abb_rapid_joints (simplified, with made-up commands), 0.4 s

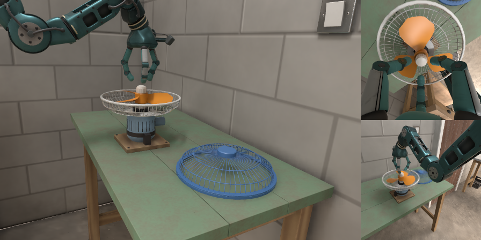R joints -18 28 95 11 -85 165, 548 171 226, 0 0 -100, -82 -58 0, 49, tips 0 -32 152, 28 16 152, -30 17 153. Torso joints 812. Base. Camera 484 -697 336, 22 94 -28, 98 -21 5
MoveAbsJ [-17.6,28.2,95.3,11.4,-84.8,165.3], v10, fine, tool0;
g_MoveTo 49.2;
Set_thumb [0.0,-32.2,152.0];
Set_index [27.6,15.9,151.8];
Set_middle [-30.0,17.3,152.6];
Set_torso [811.7];
Set_base [0.0,0.0,0.0];

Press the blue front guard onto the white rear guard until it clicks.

MoveAbsJ [-17.5,29.3,96.7,11.4,-87.5,165.7], v40, fine, tool0;
g_MoveTo 68.3;
Set_thumb [0.0,-41.8,152.6];
Set_index [35.9,21.2,152.6];
Set_middle [-36.6,21.6,152.1];
Set_base [0.1,0.0,0.0];
